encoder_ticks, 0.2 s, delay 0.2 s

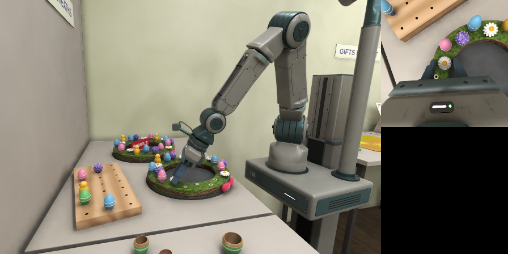R joints -38 26 -37 130 15 2 15, 537 -4 56, 47 -19 -86, -37 -93 0, 44. Torso joints 466. Base. Camera 753 641 358, -37 -91 -19, -93 37 3
1617,2339,1627,3527,2214,2071,2218,44,466,0,0,2048

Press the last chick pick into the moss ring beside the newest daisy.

1530,2301,1521,3489,2192,2170,2229,39,466,0,0,2048
